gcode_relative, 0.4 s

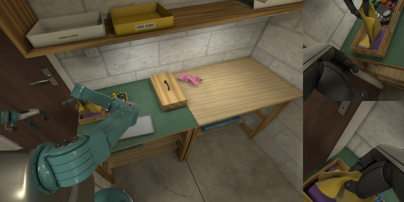R 563 -127 965, 5 16 -99, 99 15 7, 0, tips 16 41 123, 21 55 125, 4 53 123. L 471 91 978, 0 -1 -100, -82 58 -1, 38, tips 15 -20 124, 21 -74 125, 4 -73 125. Base. Camera -129 -413 1609, 65 -16 -75, -29 -95 -6

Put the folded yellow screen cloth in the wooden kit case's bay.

T1 G91 G1 X-19.4 Y-0.8 Z-21.2 A-0.8 B2.9 C-1.8 S0.0
T2 G91 G1 X0.0 Y0.0 Z0.0 A0.0 B0.0 C0.0 S38.2
